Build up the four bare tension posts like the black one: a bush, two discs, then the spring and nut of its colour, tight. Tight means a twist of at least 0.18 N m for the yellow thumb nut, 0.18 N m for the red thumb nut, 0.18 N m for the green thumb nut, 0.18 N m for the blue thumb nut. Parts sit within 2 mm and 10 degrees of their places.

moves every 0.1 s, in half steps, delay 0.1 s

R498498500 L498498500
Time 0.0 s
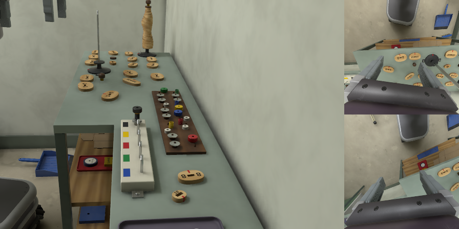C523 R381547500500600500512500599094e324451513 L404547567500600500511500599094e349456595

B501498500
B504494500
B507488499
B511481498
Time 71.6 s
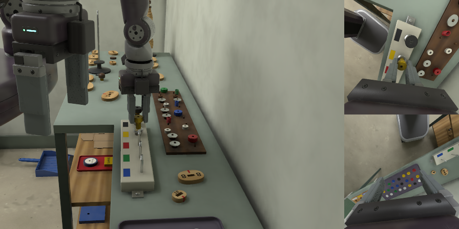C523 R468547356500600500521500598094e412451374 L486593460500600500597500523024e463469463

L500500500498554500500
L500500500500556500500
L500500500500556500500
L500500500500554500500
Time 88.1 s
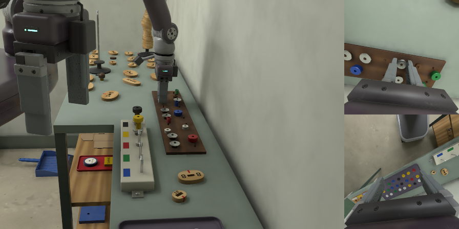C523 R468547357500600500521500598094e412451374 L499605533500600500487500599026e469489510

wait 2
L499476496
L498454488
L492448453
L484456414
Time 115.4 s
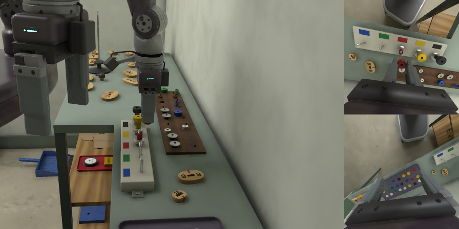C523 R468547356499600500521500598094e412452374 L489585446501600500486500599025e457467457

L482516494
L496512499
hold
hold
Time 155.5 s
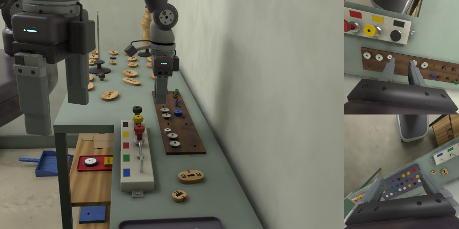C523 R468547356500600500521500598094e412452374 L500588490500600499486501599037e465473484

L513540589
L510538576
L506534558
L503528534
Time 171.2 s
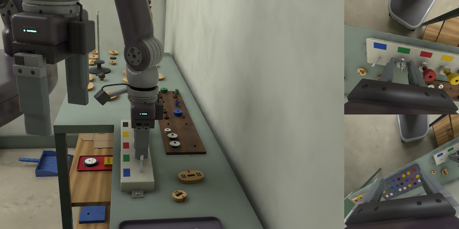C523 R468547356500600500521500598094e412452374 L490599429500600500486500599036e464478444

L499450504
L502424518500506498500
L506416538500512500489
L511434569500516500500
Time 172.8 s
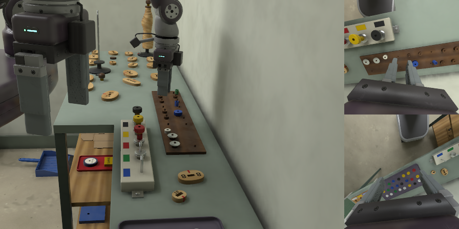C523 R468547357500600500521500598094e412452374 L502585498500600499524502597025e464472487

L520520612502516500500
L519520610502516500500
L519522610502516500500
L518524613502516498500
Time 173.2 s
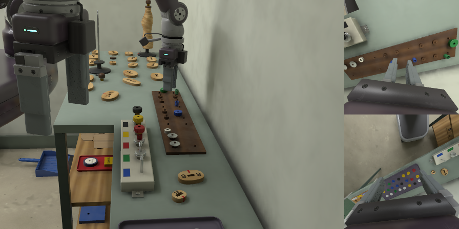C523 R468547357500600500521500598094e412452374 L506589521500600499535501594025e468480501

L517526611502516498500
L517526607504516499500
L517526601504516499500
L514524585502516500500
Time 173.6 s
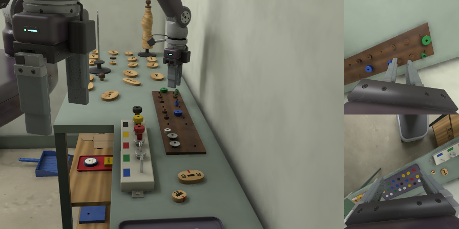C523 R468547357500600500521500598094e412452374 L510594544500600499546501589025e470492513

L510522567502514498500
L507520541502510498500
L502520520
hold
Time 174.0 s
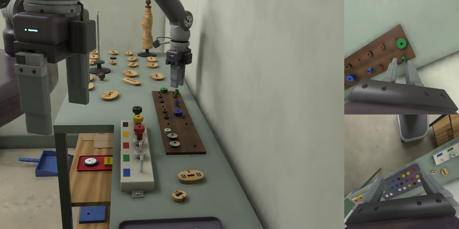C523 R468547357500600500521500598094e411452374 L512599556500600499553501585025e471501519

L498504500
hold
hold
hold
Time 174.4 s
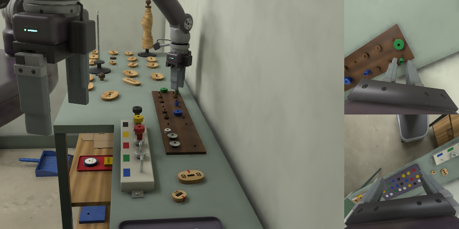C523 R468547357500600500521500598094e412452374 L512600556500600500553500585025e471501519

hold
hold
L498496498
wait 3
L497508497
L497516497
L498516498
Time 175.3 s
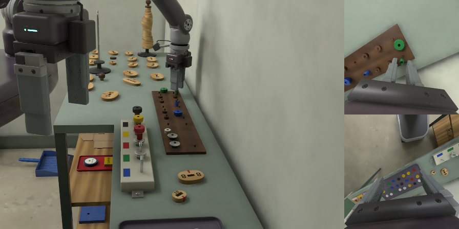C523 R468547357500600500521500598094e412452374 L512602556500600500553500585025e472502519

L498510500
hold
hold
L500496498500500500484
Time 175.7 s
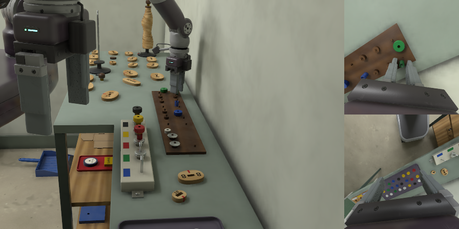C523 R468547357500600500521500598094e412452374 L512604556500600500553500585025e472503520

hold
hold
L498498498
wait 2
L497474497
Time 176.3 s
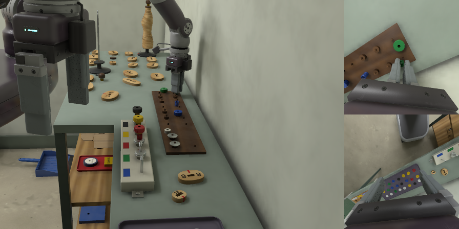C523 R468547357500600500521500598094e412452374 L512604556500600500553500585013e472503520

L496452489
L490444453502492500500
L482454414500486500500
L477464390500484502500
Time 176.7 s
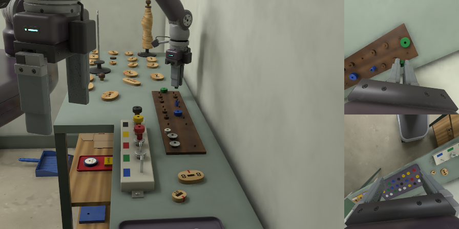C523 R468547357499600500521500598094e412452374 L511595547501600501549499587013e470492513

L475472385498482502500
L475478383498482500500
L475482385498482500500
L475484385498484500500
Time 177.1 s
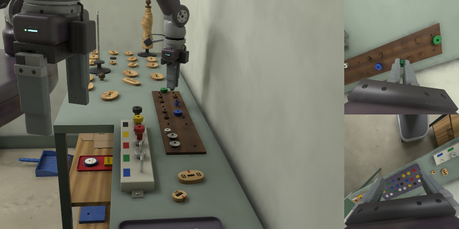C523 R468547357499600500521500598094e412452374 L507590523501600501537499593013e467480500

L477486384498484500500
L477486382498482500500
L475488385498482500500
L475490383498482502500
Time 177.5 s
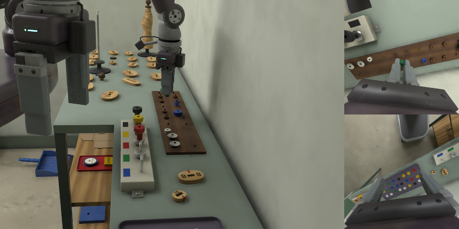C523 R468547357499600500521500598094e412452374 L503588502501600501527499596013e465474490

L475490385496482501500
L475490385496482501500
L477490384498484500500
L477492382498484500500
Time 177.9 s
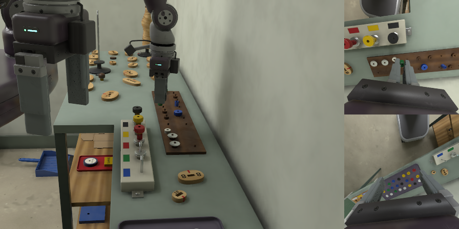C523 R468547357499600500521500598094e412452374 L498586478500600501514499599013e462470476

L475494385498482500500
L475494385498482500500
L477494384498482500500
L478496386498482500500
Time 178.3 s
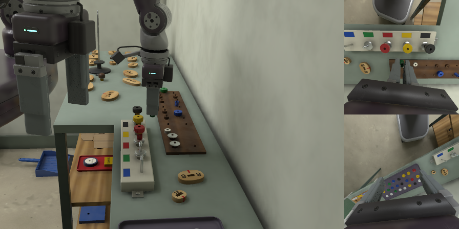C523 R468547356500600500521500598094e412452374 L494585451500600501500499600013e458468460

L480498394496482501500
L480502406496482501500
L484504426498484500500
L490512455498490500500
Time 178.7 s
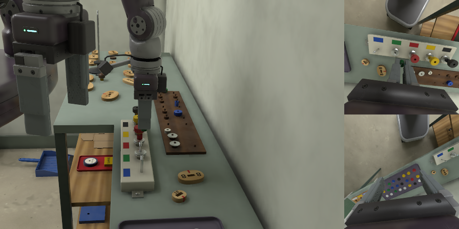C523 R468547356500600500521500598094e412452374 L490585432500600501488499599013e457469449

L495516478
L499512494
hold
L498500500
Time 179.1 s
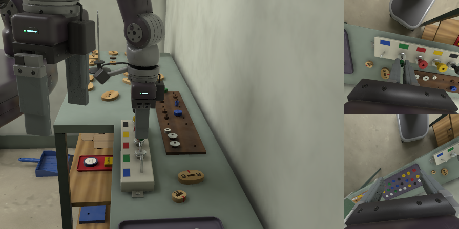C523 R468547356500600500521500598094e412452374 L490587429500600500486500599013e458471447

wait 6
L498498502
hold
L498500502
L498500502
hold
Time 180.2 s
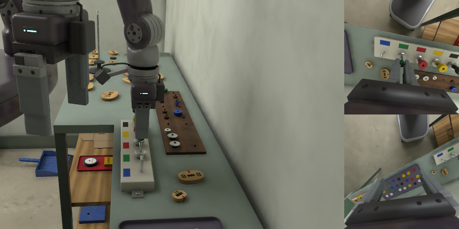C523 R468547356500600500521500598094e412452374 L490588429500600500486500599013e458471447

hold
L498504500
L498510500
L498514500
L498518502
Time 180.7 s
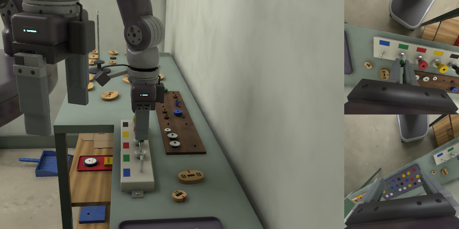C523 R468547356500600500521500598094e412452374 L490589429500600500486500599013e459472447

L498516502
L498512500
hold
hold
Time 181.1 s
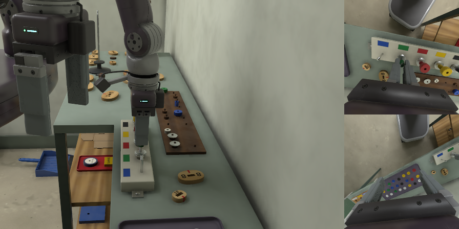C523 R468547356500600500521500598094e412452374 L490593429500600500486500599013e461474446

hold
L498508502
L498514502
L498514502
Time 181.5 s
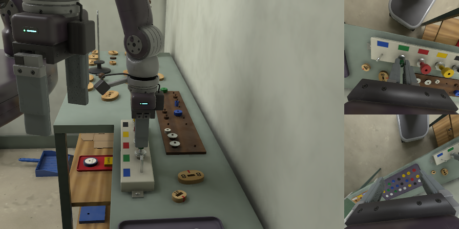C523 R468547356500600500521500598094e412452374 L490594430500600500486500599013e462475445

L498508500500500500510
L498504500
hold
hold
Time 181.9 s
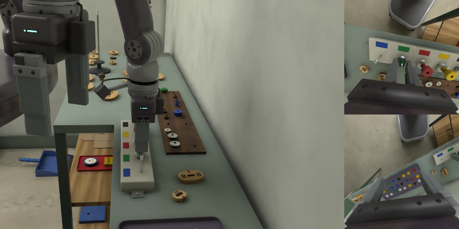C523 R468547356500600500521500598094e412452374 L490596429500600500486500599023e462476445

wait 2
L498476500
L499454506
L502448536
L505456571500500500515
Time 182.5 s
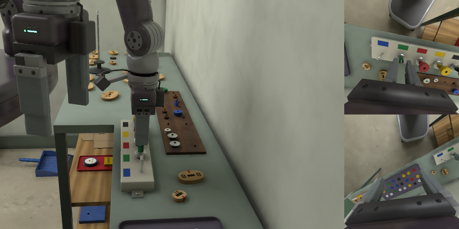C523 R468547356500600500521500598094e412452374 L490589432500600500486500599023e459471449

L506470597500500500500
L509486609
L510496612
L509500611
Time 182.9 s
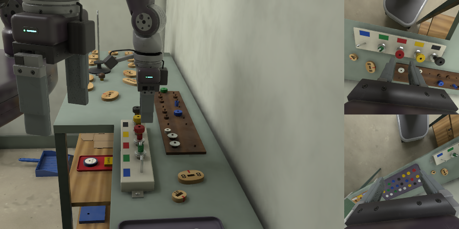C523 R468547356500600500521500598094e412452374 L492585453500600499486501599038e458467461

L508502613
L507502611
L508504613
L510506612
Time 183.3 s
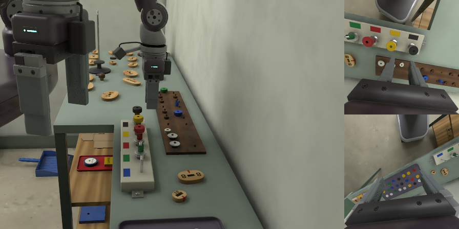C523 R468547356500600500521500598094e412452374 L494585476500600499486501599038e459468474

L510508612
L509508611
L507508611
L508510613502500500500
